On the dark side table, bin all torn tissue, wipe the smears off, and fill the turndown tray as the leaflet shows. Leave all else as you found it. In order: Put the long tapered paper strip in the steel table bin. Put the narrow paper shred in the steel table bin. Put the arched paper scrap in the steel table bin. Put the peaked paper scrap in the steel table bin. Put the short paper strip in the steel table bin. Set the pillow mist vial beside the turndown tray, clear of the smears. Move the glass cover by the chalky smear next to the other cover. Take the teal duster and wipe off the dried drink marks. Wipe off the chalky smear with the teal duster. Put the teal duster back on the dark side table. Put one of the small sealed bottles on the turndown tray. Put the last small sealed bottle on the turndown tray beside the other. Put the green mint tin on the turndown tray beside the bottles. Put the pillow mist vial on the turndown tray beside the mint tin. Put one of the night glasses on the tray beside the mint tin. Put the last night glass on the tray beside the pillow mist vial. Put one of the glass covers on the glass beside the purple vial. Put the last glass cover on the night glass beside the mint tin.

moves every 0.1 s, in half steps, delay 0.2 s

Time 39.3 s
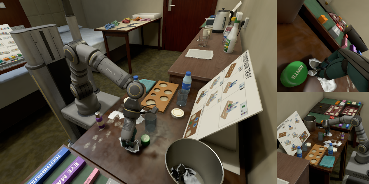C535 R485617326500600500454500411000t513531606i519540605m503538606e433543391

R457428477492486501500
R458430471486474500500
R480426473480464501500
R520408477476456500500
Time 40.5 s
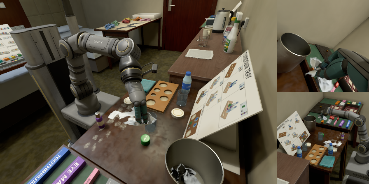C535 R504568313510595469514468406000t513531606i519540605m503538606e430541394

R600552404476458498500
R575582421482470497500
R549598445488480496500t502519493
R525592472494488497500
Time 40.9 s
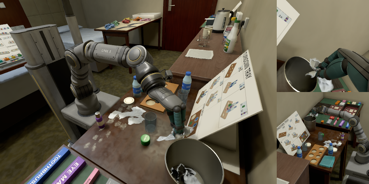C535 R524571298521589458539453421000t513531606i519540605m503538606e439551381

R510578487
R503546496
hold
hold
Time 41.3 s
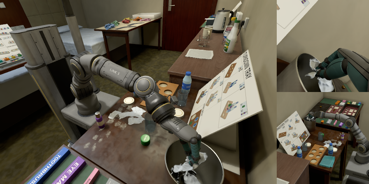C535 R529586292525587457544450426000t512531606i519540605m503538606e442553379

hold
Rm501495497
R500498500t501507498i498503501m500506501
Rt500484501i500523503m500528502
Rt500468499i500539501m500540499
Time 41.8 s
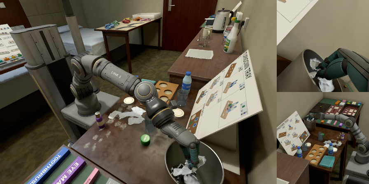C535 R529587292525587457544450425000t512532605i519542605m503542606e442553379

Rt500465499i500538499m501533498
Rt500477498i499524497
Ri499512497m500508499
Ri499506498
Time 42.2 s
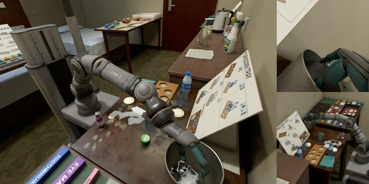C535 R529587292525587457544450425064t513500605i518576608m504578606e442553379

Ri500505498
R500496500500502500500i500504498
R500474500502508500500i500504498
R497450504508514501500i500504498
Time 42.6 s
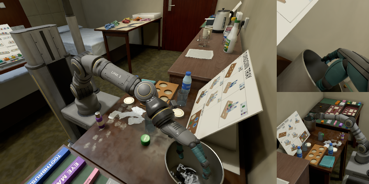C535 R529587292525587457544450425071t512496604i517578607m503581606e442553379

R489430517514522502500i500504498
R480430537520530501500i500504498
R464458571522534501500i500503498
R450494597524536502500i500503498
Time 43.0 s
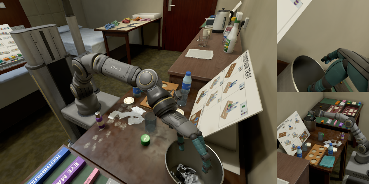C535 R527577295519590461534456417071t512496604i517579607m503581606e443553380

R439526616524538504500i501503498
R434542621524538504500i501504498
R434550625524536504500i501504498
R432552625524536504500i500504498
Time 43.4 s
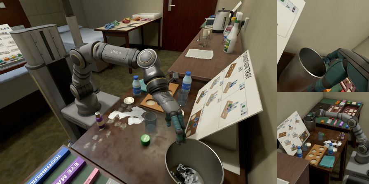C535 R516580318510595472512471405071t513497604i518578607m503581606e438545391

R432552625524536504500i500504498
R432552625523536506500i500504498
R432552625523536506500i500503498
R432554623524536504500i500503498
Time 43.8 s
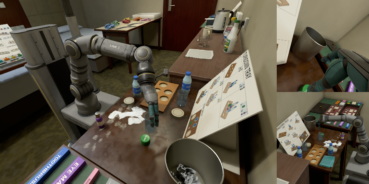C535 R506588338505598482494482402071t513497604i518579607m503581606e430540401

R435562619524538504500i500503498
R438574610524538504500i500504498
R452592584517528505500i500504498
R467604556i500504498
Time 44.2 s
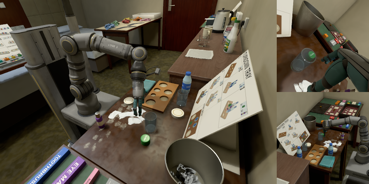C535 R494599361501600495472496404071t513497604i517578607m503581606e424538407

R483594528i500504498
R492572511i501503498
R498538502i501503498
Ri500503498
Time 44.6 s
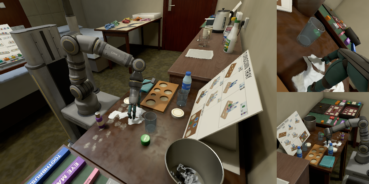C535 R490615368500600499466499406071t513497604i517579607m503581606e425538406

Ri500504498
R500504498502500500500i500505497
Ri500506496
Rm501500500
